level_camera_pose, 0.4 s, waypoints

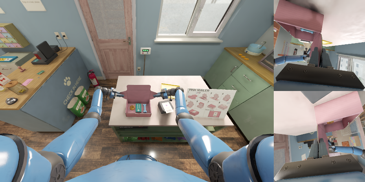R 176 716 544, -85 50 16, -19 0 -98, 7. L -141 716 550, 86 49 15, -17 0 99, 13. Base. Head 0 50. Camera 1738, 0 77 64, 100 0 0
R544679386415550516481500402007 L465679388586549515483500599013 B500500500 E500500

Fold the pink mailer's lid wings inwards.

R543679385418550529466500406000 L465679385583550526469501595013
